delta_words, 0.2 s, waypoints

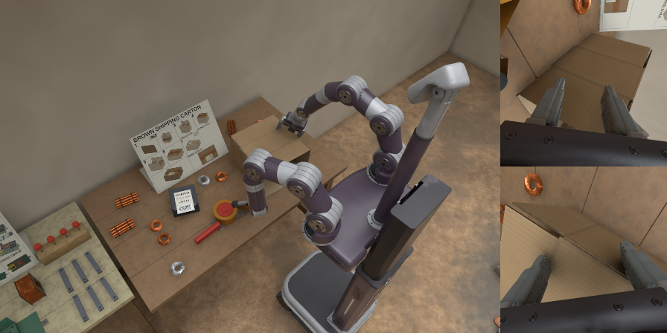R 171 1310 1248, -24 92 29, 90 33 -29, 94. L -9 1366 976, -14 49 86, -10 -87 48, 50. Base. Camera 1494, -1 78 62, 100 1 0

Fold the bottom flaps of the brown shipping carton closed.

R right 2 down 14 near 2 tipnear 1 tipright 3 L right 5 down 5 near 5 tipaway 14 cw 9 tipleft 1 B500500499
